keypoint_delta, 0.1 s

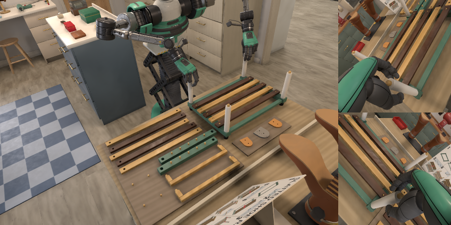R 37 655 999, -1 100 1, 76 1 -65, 32, tips 15 23 124, 24 70 125, 7 71 125, -10 40 65, -22 39 59. L 373 655 1213, -1 100 1, -3 -1 100, 32, tips 15 -23 125, 23 -70 125, 6 -70 125, -10 -39 64, -21 -39 59. Base. Camera 839, -7 65 76, 99 11 0

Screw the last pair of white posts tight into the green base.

R500499500492501485510500515t500500500i500500500m500500500r500500500l501500500 L500500498486499494516499509t500500500i500500500m500500500r500499501l500500500 B500500500
